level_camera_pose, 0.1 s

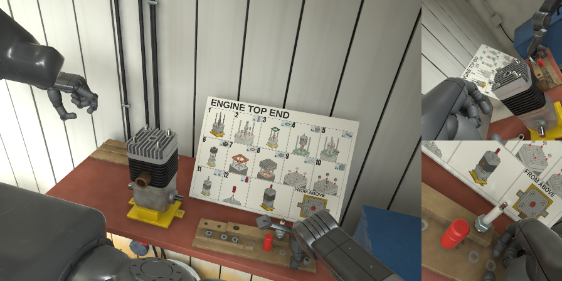R 237 629 506, 0 100 1, 32 0 95, 11, tips 18 28 106, 17 66 108, 7 44 74, -10 40 66, -22 39 60. L -295 370 695, 38 93 0, -93 38 -2, 17, tips 17 -24 106, 17 -69 108, 6 -43 74, -10 -41 66, -22 -39 60. Base. Camera 633, 3 52 85, 100 -5 0
R559657376500600501532500595011t500500500i500500500m500500500r500500500l500500500 L426593424538593500407538498017t500500500i500500500m500500500r500500500l500500500 B500500500

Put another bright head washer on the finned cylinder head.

R559658376500600500532500595007t500505500i501495500r500500499l500500499 L426593424538593500407538498018
